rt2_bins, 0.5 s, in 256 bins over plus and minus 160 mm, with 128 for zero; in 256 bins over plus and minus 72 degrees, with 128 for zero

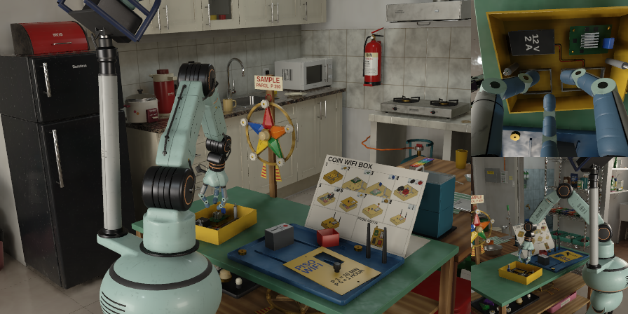R 424 304 120, 1 20 -98, 91 -40 -7, 33, tips 0 -24 147, 22 13 147, -22 13 147. Base. Camera -834 -1097 804, 68 69 -26, 70 -71 -5

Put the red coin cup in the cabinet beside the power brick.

0 169 46 131 155 110 121 214 128 132 127 125 126 127 131 126 127 128 128 128
